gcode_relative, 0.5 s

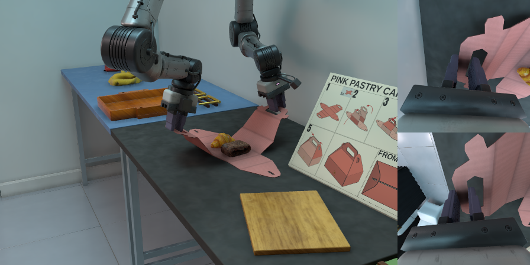R -22 -205 121, -15 -23 -96, 54 80 -28, 19. L 197 117 121, 15 23 -96, -54 -80 -27, 22. Base. Camera 640 -1347 556, -43 84 -33, 90 44 -3

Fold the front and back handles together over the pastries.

T1 G91 G1 X-0.7 Y0.1 Z-0.3 A0.0 B0.0 C0.0 S51.0
T2 G91 G1 X0.0 Y0.0 Z0.0 A0.0 B0.0 C0.0 S49.8
